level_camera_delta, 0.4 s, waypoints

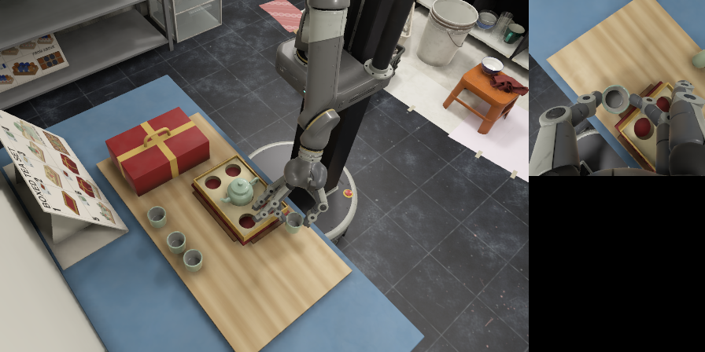R 159 989 576, -12 85 -52, -99 -9 8, 43, tips 0 -36 176, 30 104 173, 0 31 177, -30 106 170. Camera 1909, 6 81 58, 100 -8 0

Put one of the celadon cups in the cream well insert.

R442479506500488500485t500516496i500504497m500478494r500491505
